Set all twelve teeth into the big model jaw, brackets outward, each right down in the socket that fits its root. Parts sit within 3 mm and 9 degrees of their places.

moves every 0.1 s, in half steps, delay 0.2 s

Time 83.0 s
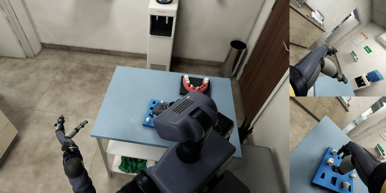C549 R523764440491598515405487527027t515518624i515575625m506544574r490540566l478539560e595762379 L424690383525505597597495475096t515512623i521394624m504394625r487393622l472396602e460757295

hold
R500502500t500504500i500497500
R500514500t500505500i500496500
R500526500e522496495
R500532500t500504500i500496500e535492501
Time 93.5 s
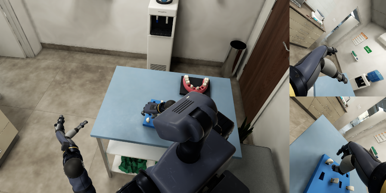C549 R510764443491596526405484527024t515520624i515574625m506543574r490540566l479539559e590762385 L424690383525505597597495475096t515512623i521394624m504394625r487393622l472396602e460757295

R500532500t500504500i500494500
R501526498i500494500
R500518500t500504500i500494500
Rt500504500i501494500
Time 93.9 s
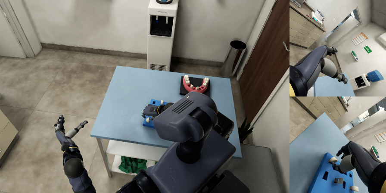C549 R510772443492596525405485527015t515526624i515567626m506543574r490540566l479539559e593762382 L424690383525505597597495475096t515512623i521394624m504394625r487393622l472396602e460757295

Rt500504500i501494500
Rt500502500i500496499
Rt501509497i501489496m500500498r500500498l500500499
R501494498t502517495i503484494m500500497r500500497l500500497
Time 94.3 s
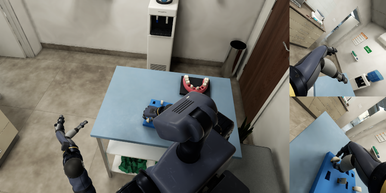C549 R510773444491596526405484527010t515528625i515563626m506543574r490540566l479539559e593762381 L424690383525505597597495475096t515512623i521394624m504394625r487393622l472396602e460757295

R501484498t502519494i503483494m500500497r500500497
R500468500t502520494i503483494m500500497r500500497l501500497
R502456504m500500497r500500497
R516444512500504500500m500500497r500500497l501501498e487496525
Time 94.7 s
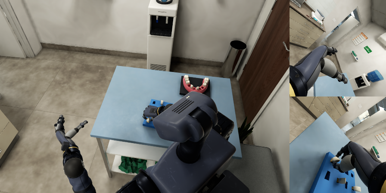C549 R510771443491596526405485527008t515529624i516561625m506544571r490540563l479539556e592762383 L424690383525505597597495475096t515512623i521394624m504394625r487393622l472396602e460757295

R533440523500508500500t502519494m500500497r500500497l500500498e494494529
R554448539500510500500e511492531
R572466550500510500500m500500497r500501497l500500498e531488526
R581484558500512500500e541488517
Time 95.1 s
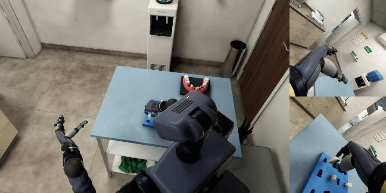C549 R514759447492596526406484530008t515529624i516561625m507544567r490540559l479540554e592761389 L424690383525505597597495475096t515512623i521394624m504394625r487393622l472396602e460757295

R585496560500514500500m500500497e543488511
R585500560500514500500m500501498r500501499l500501499e541488507
R585500560500514500500e538488507
R585500560501516498500e533488507
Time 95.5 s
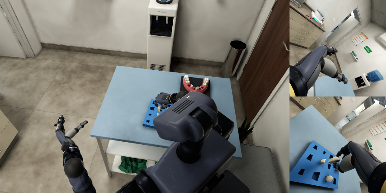C549 R532756459494596526409484539008t515529624i516561625m507544564r490541557l479540552e601758391 L424690383525505597597495475096t515512623i521394624m504394625r487393622l472396602e460757295

R585500560501516498500r499501499l500501499e530488509
R585498560501516498500
R583494559500516500500
R583488559500516500500
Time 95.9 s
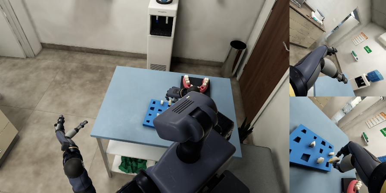C549 R550756472497596527414484548009t515529624i516561625m507545563r490542556l478542551e608755393 L424690383525505597597495475096t515512623i521394624m504394625r487393622l472396602e460757295

R584482558500516500500
R583478559501516498500e517480530
R581476558501516498500
R581480558500516500500
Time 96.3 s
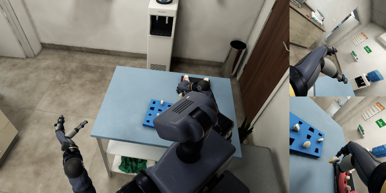C549 R569753485500596527420484558009t515529624i516561625m507545563r490542556l478542551e613751398 L424690383525505597597495475096t515512623i521394624m504394625r487393622l472396602e460757295

R583486559500516500500
R585492560501514498500
R585496560501514498500
R583500559500514500500
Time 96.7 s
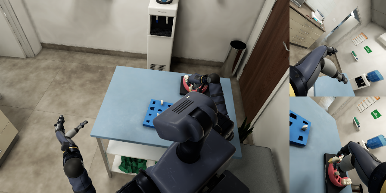C549 R586750497504596527428484567009t515529624i516561625m507545563r490542556l478542551e617746405 L424690383525505597597495475096t515512623i521394624m504394625r487393622l472396602e460757295

R581502556500512500500t503519494r500501500e509476531
R567504547501510498500
R549508535
R524512518501504498500
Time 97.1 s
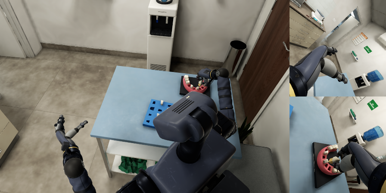C549 R604750510506596526434484573009t515529624i516561625m507545563r490542556l478542551e620740412 L424690383525505597597495475096t515512623i521394624m504394625r487393622l472396602e460757295

R508512505
R499510497
R498506499
hold
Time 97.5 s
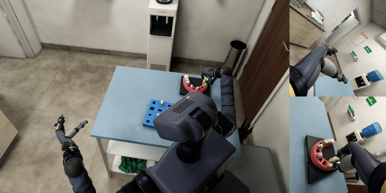C549 R609752513507596526436485575009t516529624i516561625m507545563r490543556l478542551e620740412 L424690383525505597597495475096t515512623i521394624m504394625r487393622l472396602e460757295

R500500500
hold
hold
R499510502495502497500
R498522506493506493500
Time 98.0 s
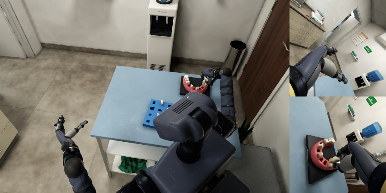C549 R609753513507596526436485575009t516529624i516561625m507545563r490543556l478542551e620740412 L424690383525505597597495475096t515512623i521394624m504394625r487393622l472396602e460757295

R498530506494506494500
R499532502
R501528498
R501522498
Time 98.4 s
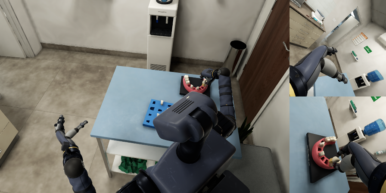C549 R609758514511597522438490577009t516529624i516561625m507545563r490543556l478542551e619740412 L424690383525505597597495475096t515512623i521394624m504394625r487393622l472396602e460757295

R500518500
R498518499
R500520500
R500522500
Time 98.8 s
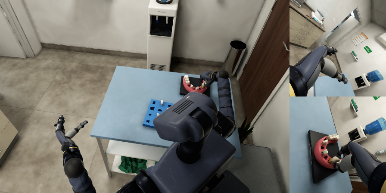C549 R609762514511597522438490577009t516529624i516561625m507545563r490543556l478542551e618741411 L424690383525505597597495475096t515512623i521394624m504394625r487393622l472396602e460757295

R500518500
R500514500
R500508500
hold
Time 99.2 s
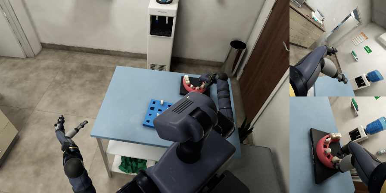C549 R609767514511597522438490577009t516529624i516561625m507545563r490543556l478542551e618742410 L424690383525505597597495475096t515512623i521394624m504394625r487393622l472396602e460757295

hold
R500502500t501510497i501491497
Rt500499500i500499500
R500500500t500498500i500501500
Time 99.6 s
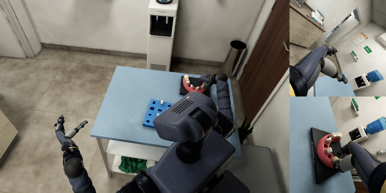C549 R609767514511597522438490577009t516529624i516561625m507545563r490543556l478542551e618743410 L424690383525505597597495475096t515512623i521394624m504394625r487393622l472396602e460757295

R500498500t500498500i500503500
R500492500t500497500i500504500
R500482500t500493500i500509500m500500502r500499502l500499501
R497468498t500493500i500510500m500499505r500497503l501498505
R489458491m500500506r500498506l500499504
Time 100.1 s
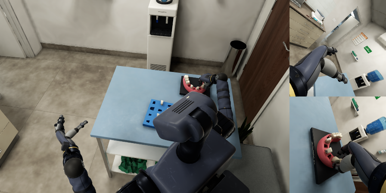C549 R609766514511597522438490577015t516525624i516565626m507545563r490543556l478542551e618742411 L424690383525505597597495475096t515512623i521394624m504394625r487393622l472396602e460757295

R468456475498494499500i499503500m500500506r500499504l501498504
R448464458498488496500m500500506l501499504
R429478444497482493500r500500502l501499504
R420490435498480492500r500500502e491520473
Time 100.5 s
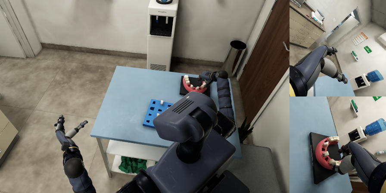C549 R604758510511597522435490576025t515519624i515574626m507544570r490540562l478539556e619742410 L424690383525505597597495475096t515512623i521394624m504394625r487393622l472396602e460757295

R417498433498478492500r500500502e488522474
R414502434499476494500r500500502l500500501
R416506435500474493500r500500502
R417508433498474492500
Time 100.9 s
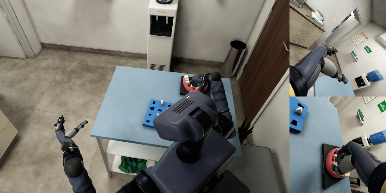C549 R587756497514596523424495565025t515519624i515574626m507544573r490540564l479539559e617746404 L424690383525505597597495475096t515512623i521394624m504394625r487393622l472396602e460757295

R417510433498474492500
R417514433500474493500
R417516433500474493500m499500501e484516485
R416514435500476493500
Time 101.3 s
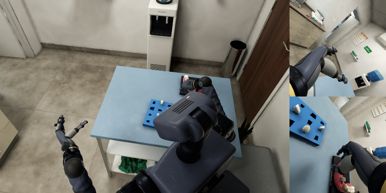C549 R569758483516595526413501550025t515519624i515574626m507544574r490540566l479539560e616749400 L424690383525505597597495475096t515512623i521394624m504394625r487393622l472396602e460757295

R417512436502478494500
R422510439502480494500
R436512448500484496500
R453514461501488498500
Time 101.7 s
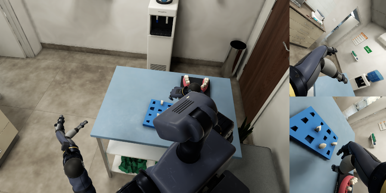C549 R552761469516594530406505534025t515519624i515574626m506544574r490540566l479539560e612752398 L424690383525505597597495475096t515512623i521394624m504394625r487393622l472396602e460757295

R475514480e487510487
R493514493500498500500
R498510499
R500506500
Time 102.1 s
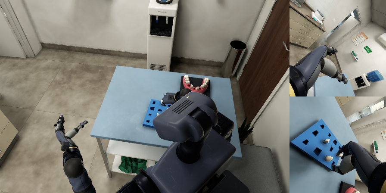C549 R543763462516594532404507527025t515519624i515574626m506544574r490540566l479539560e610753396 L424690383525505597597495475096t515512623i521394624m504394625r487393622l472396602e460757295

hold
hold
hold
R500512500t500505500i500494500
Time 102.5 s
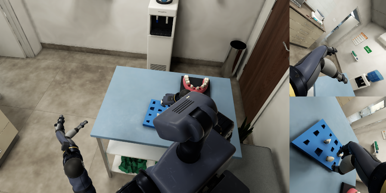C549 R543765462516594531404507527025t515519624i515574626m506544574r490540566l479539560e610754396 L424690383525505597597495475096t515512623i521394624m504394625r487393622l472396602e460757295

R500526500
R500534500i500494499
R500534500t499503500i500494499
R500526500t499503500i500495500
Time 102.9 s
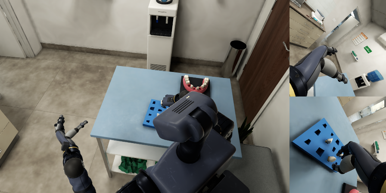C549 R543769462516594531404507527018t516523624i515569625m506544574r490540566l479539560e610754394 L424690383525505597597495475096t515512623i521394624m504394625r487393622l472396602e460757295

R501518498t500503500
Rt500504500i500496500
R500502500t500504500i500495500
Rt500504500i500495500
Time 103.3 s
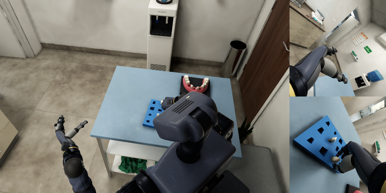C549 R543773462516594531404507527012t515527624i515564626m506544574r490540566l479539560e611755392 L424690383525505597597495475096t515512623i521394624m504394625r487393622l472396602e460757295

R500498500t500504499i500495498
R500492500t501510497i502489496m500500497r500500498l500501498
R500484500t502517495i503483494r500500497l501500497
R500470500t502518494i503483494m500500497r500500497l501501497
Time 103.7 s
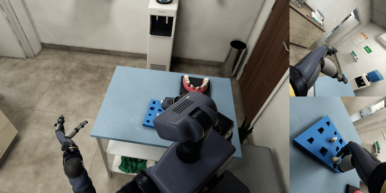C549 R543773462516594531404507527010t515528624i515562625m506544574r490540565l479539559e611754392 L424690383525505597597495475096t515512623i521394624m504394625r487393622l472396602e460757295

R503456502500498500500t502519495i503482494m500500497r500500497l501501497
R512442515500492500500m500500497r500500497e503486537
R525438532500486500500m500500497r500500497l500500498
R539452551498478499500t501517494m500500497r500501497l500500498
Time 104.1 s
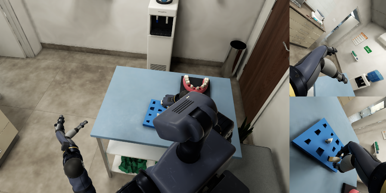C549 R544764463515594532403507525009t515529624i516562625m506544570r490540561l479540555e611753397 L424690382525505597597495475096t515512623i521394624m504394625r487393622l472396602e460757295

R551468565498474499500
R557478571499472502500m500500497r500501498l500501498e526462542
R558482572499472502500e519464541
R557484571500470500500t502517495m500500497r500501498l500501498e516460546
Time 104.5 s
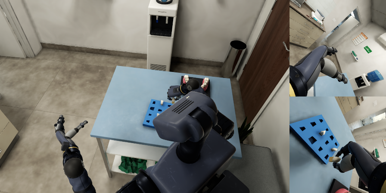C549 R554756476509594534400507507008t515530624i516562626m506544566r490541558l479540553e617745408 L424690383525505597597495475096t515512623i521394624m504394625r487393622l472396602e460757295

R556480573500470500500e514456549
R556480573500470500500e507452552
R557482571501470498500t503517495m500501499r499501499
R557484571503470499500
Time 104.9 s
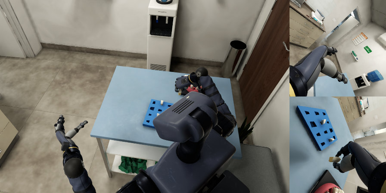C549 R566752492501594534401507485009t514530624i516562626m506544564r490542556l478541551e619735418 L424690383525505597597495475096t515512623i521394624m504394625r487393622l472396602e460757295

R558488572502470501500
R557494574500472500500
R556500573501474498500
R548506563501480498500
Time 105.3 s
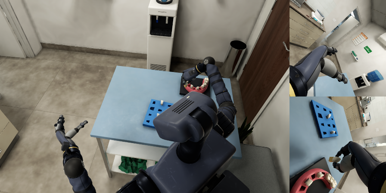C549 R578749507493594534407506463009t515529624i516562626m506545563r490542556l478541551e617723430 L424690382525505597597495475096t515512623i521394624m504394625r487393622l472396602e460757295

R538510548501486498500
R522514526501492498500
R507514507
R500510500
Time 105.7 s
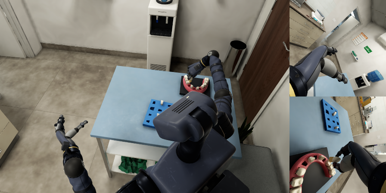C549 R586751518489594533412507453009t515529624i516562626m506545563r490542556l478541551e611712440 L424690383525505597597495475096t515512623i521394624m504394625r487393622l472396602e460757295

hold
R500502500
hold
hold
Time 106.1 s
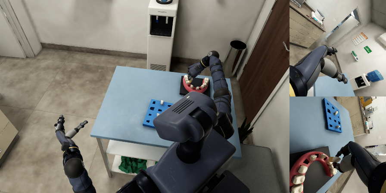C549 R586753518490594534412507453009t515529624i516562626m506545563r490542556l478541551e610713440 L424690383525505597597495475096t515512623i521394624m504394625r487393622l472396602e460757295

hold
R498512499498500503500
R497524498497500505500
R497530498
R500532500
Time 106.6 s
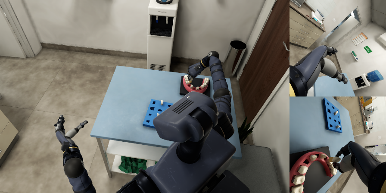C549 R586755518488594533412506453009t515529624i516562626m506545563r490542556l478541551e610713440 L424690383525505597597495475096t515512623i521394624m504394625r487393622l472396602e460757295

R501528498
R501520498
R500518500
R500520500
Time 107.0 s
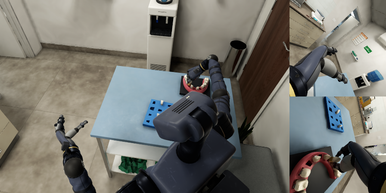C549 R585761517488594532412505453009t515529624i516562626m506545563r490542556l478541551e609715439 L424690383525505597597495475096t515512623i521394624m504394625r487393622l472396602e460757295

R500520500
R500520500
R500518500t503517495i502482493r500501500
R500514500
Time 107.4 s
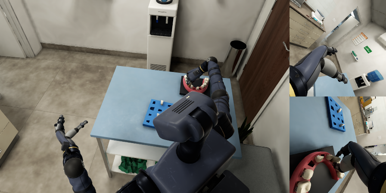C549 R585765517488594532412505453009t515529624i516562626m506545563r490542556l478541551e607715440 L424690383525505597597495475096t515512623i521394624m504394625r487393622l472396602e460757295

hold
hold
R500502500t502513497i502487496
Rt501505499i501495499
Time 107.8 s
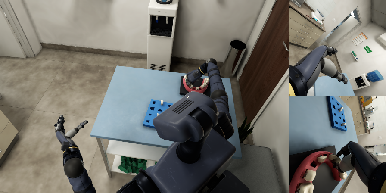C549 R585767517488594532412505453009t516529624i515561625m506545563r490543556l478541551e607716440 L424690382525505597597495475096t515512623i521394624m504394625r487393622l472396602e460757295

Rt500499500i500501500
R500498500t500498500i500502500
R500492500t500497500i500503500
R500484500t500496500i500504500
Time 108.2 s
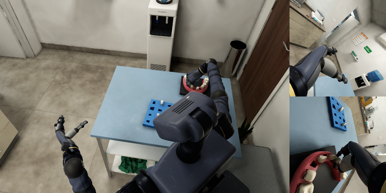C549 R585767517488594532412505453012t516528624i515563626m506545563r490543556l478541551e607716440 L424690382525505597597495475096t515512623i521394624m504394625r487393622l472396602e460757295

R496470495t500494500i500508500m500498504r500498503l500500503
R489458491500498500500t499496500m500499504r500499503l500499503
R470456476497488501500m500498508r500498506l501498506
R446462461496478500500m500500506r500499504l500499503
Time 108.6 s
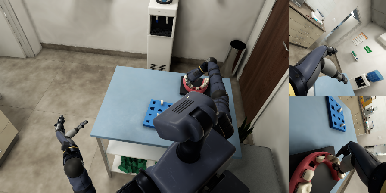C549 R585763517488594532412505453019t516523624i515570626m506544565r490542558l478541553e609716439 L424690383525505597597495475096t515512623i521394624m504394625r487393622l472396602e460757295

R432478450494470498500m500500506l500500503
R425492446494468498500m500500502r500500502l500500502
R427502447494466498500m500500502r500500502
R429508448494464498500r500500502e485506502
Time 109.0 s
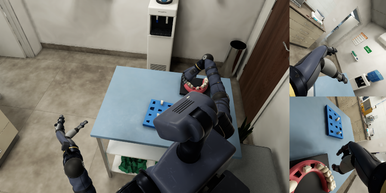C549 R573756508484595527421504438022t515521624i516572626m506543573r490541562l478540557e608720437 L424690383525505597597495475096t515512623i521394624m504394625r487393622l472396602e460757295

R431508452494464498500r500500502l501500501e491494506
R434510451494466498500e490490508
R432512450494466498500e482494510
R429512451497466498500l500499501e476494511
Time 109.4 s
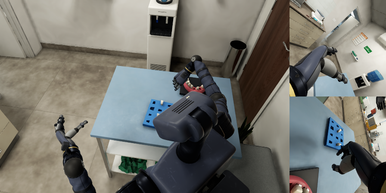C549 R558758497479596519440503420022t515521624i516572626m506543574r490541565l478540559e605720438 L424690383525505597597495475096t515512623i521394624m504394625r487393622l472396602e460757295

R426514449495466497500e469500509
R427512447495468497500e466496512
R437512453497474498500e469500509
R453512466498480499500
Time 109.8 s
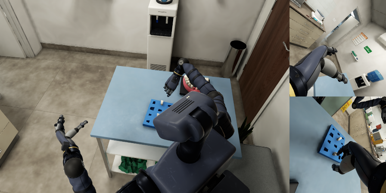C549 R542761486478597510462501408022t515521624i516572626m506543574r490541565l478539560e599719441 L424690383525505597597495475096t515512623i521394624m504394625r487393622l472396602e460757295

R475514480
R493514493
R500510500
hold
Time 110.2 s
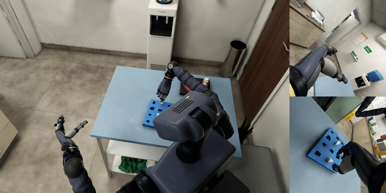C549 R534763479478597506473500404022t515521624i516572626m506543574r490541565l478539560e595720441 L424690383525505597597495475096t515512623i521394624m504394625r487393622l472396602e460757295

hold
R500500500
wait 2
R502514501t500504500i500494500
R502526501
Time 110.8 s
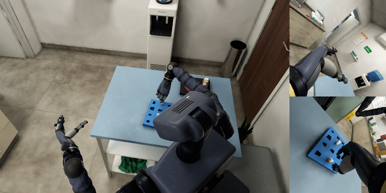C549 R534764480478597506473500404022t515521624i516572626m506543574r490541565l478539560e595721441 L424690383525505597597495475096t515512623i521394624m504394625r487393622l472396602e460757295

R500534500t500504500i500494499
R498532499t500504500i500494499
R499526497i500495500
R501518498t500503500
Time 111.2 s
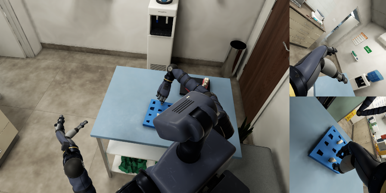C549 R534770480478597506473500404014t515525624i516566625m506543574r490541565l478539560e594722440 L424690383525505597597495475096t515512623i521394624m504394625r487393622l472396602e460757295

Rt500504500i500496500
Ri500495500
Rt500504500i500495500
Rt500503499i500496499
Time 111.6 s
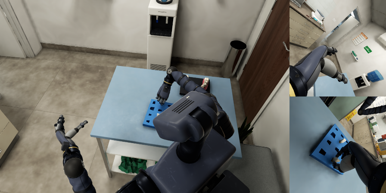C549 R534773479478597506473500404008t515529624i516561626m506543574r490541565l478539560e593723439 L424690383525505597597495475096t515512623i521394624m504394625r487393622l472396602e460757295

R500492500t501511497i502490496m500500498r500500498l501501498
R500482500t501517494i503484493m500500497r500500497
R502468501t501518494i503484493m500500497l501501497
R503458502500502500500t502519494i503483493m500500497r500500497
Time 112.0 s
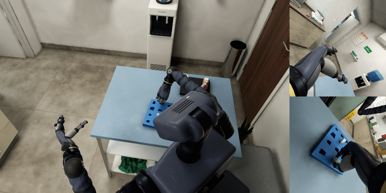C549 R534772479478597506473500404006t515530624i516559625m506544573r490541564l479539559e594723440 L424690383525505597597495475096t515512623i521394624m504394625r487393622l472396602e460757295

R510450504500514500500t502518495m500500497r500500497l501500498
R519450507500530500500m500500497l500500498
R538456515500544500500m500500497r500500497l500500498
R551464520499552502500
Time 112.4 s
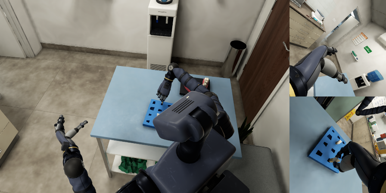C549 R535763480479597508466500406005t515531624i517559625m506544569r490541561l479540556e599720440 L424690383525505597597495475096t515512623i521394624m504394625r487393622l472396602e460757295

R556476524499554502500t502518494m500500497r500501497l500501498
R556484524500554500500
R554488522500554500500m500500497r500501498l500501498e574478473
R553490521500554500500e572474472
